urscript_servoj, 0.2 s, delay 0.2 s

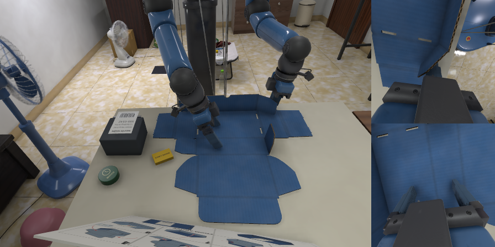R joints -17 36 35 26 -65 -81, 587 36 819, 1 42 -91, 100 -2 0, 94. L joints 10 5 85 9 -93 -101, 458 249 821, -1 -16 -99, -100 3 1, 0. Torso joints 769. Base. Camera 1109 -7 1323, -75 -8 -65, -4 100 -8
servoj([-0.3030, 0.6242, 0.6127, 0.4530, -1.1323, -1.4217]) # right
rq_move(1) # right
servoj([0.1768, 0.0917, 1.4876, 0.1537, -1.6214, -1.7679]) # left
rq_move(255) # left
set_torso([0.769])
set_base([0.000, 0.000, 0.0000])

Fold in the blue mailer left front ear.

servoj([-0.3080, 0.6310, 0.5625, 0.4567, -1.0801, -1.4420]) # right
rq_move(0) # right
servoj([0.1040, 0.1831, 1.3673, 0.1567, -1.5811, -1.6992]) # left
set_torso([0.768])
set_base([0.000, 0.000, -0.0004])
